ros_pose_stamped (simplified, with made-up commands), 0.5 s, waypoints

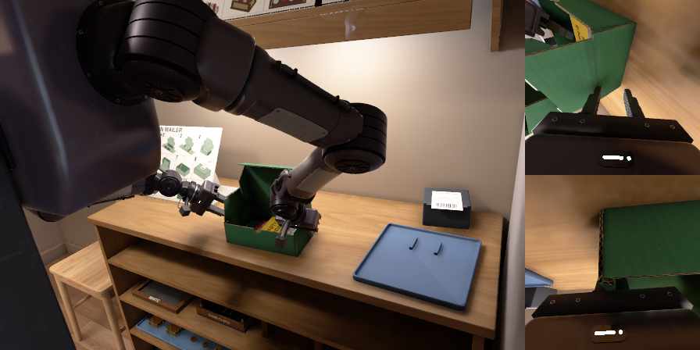R 587 -133 829, 63 3 -77, -4 100 1, 9. L 575 122 866, 51 -62 -60, -2 68 -73, 41. Base. Camera -259 -533 1368, 79 50 -35, 49 -86 -12
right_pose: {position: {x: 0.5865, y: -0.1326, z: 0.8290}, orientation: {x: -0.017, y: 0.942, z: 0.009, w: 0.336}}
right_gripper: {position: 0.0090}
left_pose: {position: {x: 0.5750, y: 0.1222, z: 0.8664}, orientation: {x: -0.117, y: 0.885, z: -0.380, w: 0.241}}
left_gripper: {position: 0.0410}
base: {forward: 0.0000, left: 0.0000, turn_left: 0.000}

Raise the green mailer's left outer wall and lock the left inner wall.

right_pose: {position: {x: 0.5859, y: -0.1321, z: 0.8232}, orientation: {x: -0.018, y: 0.940, z: 0.003, w: 0.341}}
right_gripper: {position: 0.0000}
left_pose: {position: {x: 0.5802, y: 0.1102, z: 0.8724}, orientation: {x: -0.133, y: 0.873, z: -0.379, w: 0.278}}
left_gripper: {position: 0.0417}
base: {forward: 0.0001, left: 0.0000, turn_left: 0.000}
